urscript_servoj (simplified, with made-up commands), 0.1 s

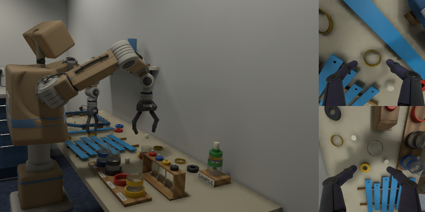R joints 127 19 -127 89 -66 33 -24, 440 -232 163, 0 0 -100, -100 0 0, 72, tips 0 -45 146, 0 44 147. L joints 111 41 -122 117 -67 5 28, 349 294 42, 0 0 -100, 71 71 0, 70, tips 0 43 146, 0 -43 147. Torso joints 486. Base. Camera -181 -1424 527, 49 85 -18, 87 -50 4
right: servoj([2.2141, 0.3372, -2.2176, 1.5619, -1.1603, 0.5799, -0.4147])
right: rq_move(108)
right: set_thumb([0.000, -0.045, 0.146])
right: set_index([0.000, 0.044, 0.147])
left: servoj([1.9436, 0.7239, -2.1358, 2.0441, -1.1608, 0.0816, 0.4806])
left: rq_move(114)
left: set_thumb([0.000, 0.043, 0.146])
left: set_index([0.000, -0.043, 0.147])
set_torso([0.486])
set_base([0.000, 0.000, 0.0000])

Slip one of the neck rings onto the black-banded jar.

right: servoj([2.2138, 0.3366, -2.2179, 1.5611, -1.1603, 0.5803, -0.4151])
right: rq_move(109)
right: set_index([0.000, 0.045, 0.147])
left: servoj([1.9249, 0.7195, -2.1397, 2.0337, -1.1509, 0.0668, 0.4749])
left: set_thumb([0.000, 0.044, 0.146])
left: set_index([0.000, -0.043, 0.146])
set_base([0.000, 0.000, -0.0001])
